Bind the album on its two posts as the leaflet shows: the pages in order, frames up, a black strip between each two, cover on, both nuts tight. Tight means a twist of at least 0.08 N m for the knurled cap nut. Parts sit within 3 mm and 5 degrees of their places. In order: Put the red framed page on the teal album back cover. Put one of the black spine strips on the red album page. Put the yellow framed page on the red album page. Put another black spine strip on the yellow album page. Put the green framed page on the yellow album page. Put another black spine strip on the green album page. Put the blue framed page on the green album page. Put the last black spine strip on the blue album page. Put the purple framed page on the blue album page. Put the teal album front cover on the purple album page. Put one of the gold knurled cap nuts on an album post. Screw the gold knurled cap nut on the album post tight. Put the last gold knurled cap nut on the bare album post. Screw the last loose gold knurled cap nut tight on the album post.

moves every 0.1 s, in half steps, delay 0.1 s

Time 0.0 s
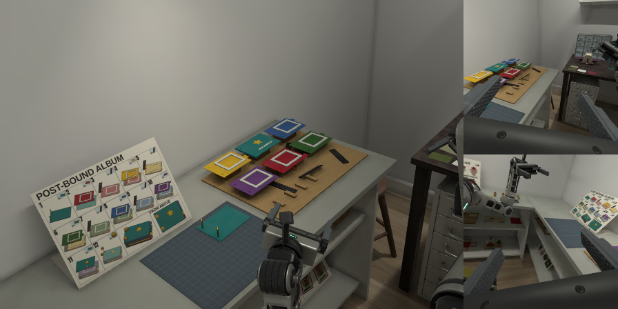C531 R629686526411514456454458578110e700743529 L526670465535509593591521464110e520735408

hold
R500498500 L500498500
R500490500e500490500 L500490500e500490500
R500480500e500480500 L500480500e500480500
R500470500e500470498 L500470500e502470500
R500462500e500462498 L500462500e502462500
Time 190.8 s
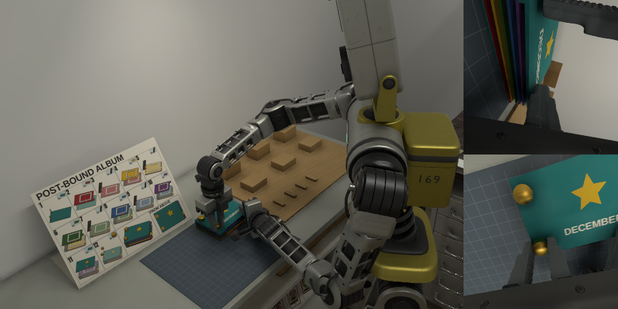C531 R469735537500600500577500563020e521666584 L488734560463528588489404526000e546714449

R500500500500608500500
R500500500500608500500
R500500500500610500500
R500500500500610500500
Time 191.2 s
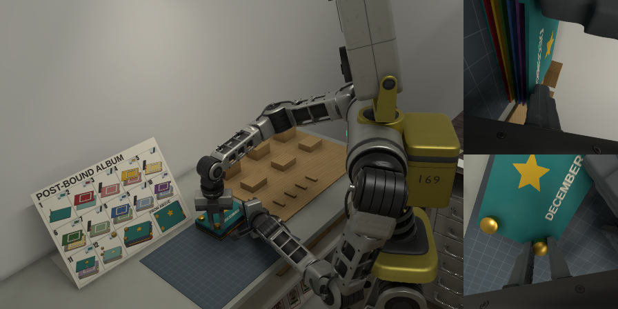C531 R469735537500600500599500486020e522668584 L488734560463528588489404526000e546714449

R500500500500608500500
R500500500500608500500e504510498
R500500500500608500500
R500500500500610500500
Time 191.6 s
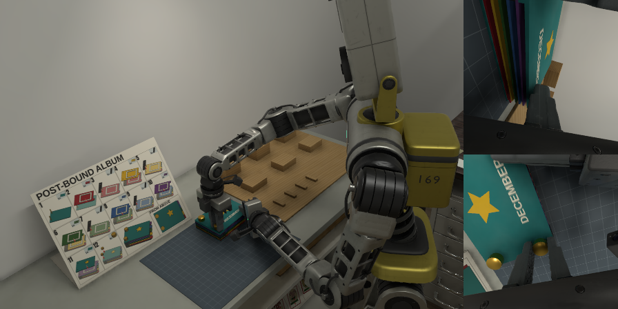C531 R469735537500600500557500418020e523671583 L488734560463528588489404526000e546714449

R500500500500610500500
R500500500500608500500
R500500500500608500500e504512496
R500500500500610500500
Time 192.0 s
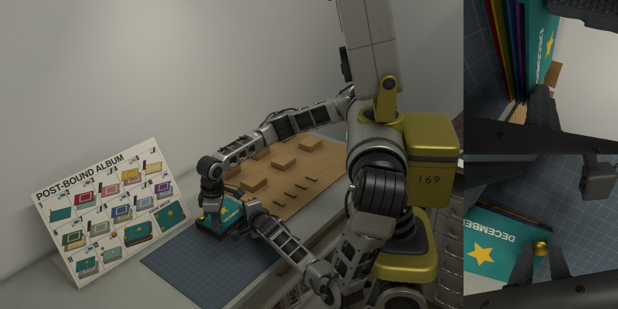C531 R469735537500600500479500402020e525675582 L488734560463528588489404526000e546714449

R500500500500610500500
R500500500500608500500
R500500500500608500500
R500500500500608500500e506514492
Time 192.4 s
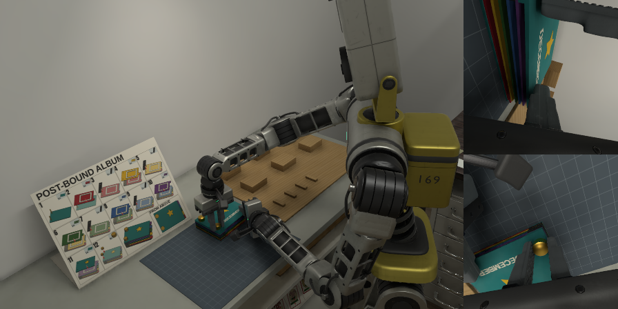C531 R469735537500600500414500449020e526679581 L488734560463528588489404526000e546714449

R500500500500608500500
R500500500500610500500
R500500500500610500500
R500500500500584500500e504512490
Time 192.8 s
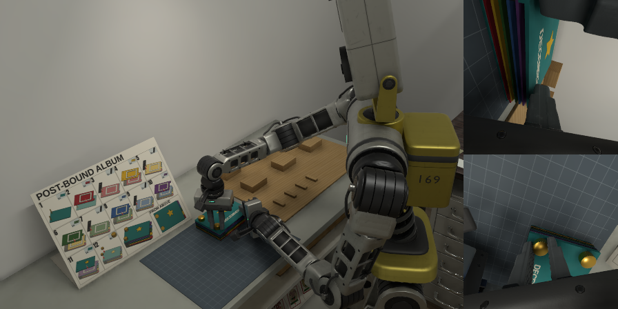C531 R469735537500600500404500529020e528683579 L488734559463528588489404526000e546714449

R500500500500540500500
hold
hold
R500500500500500500514
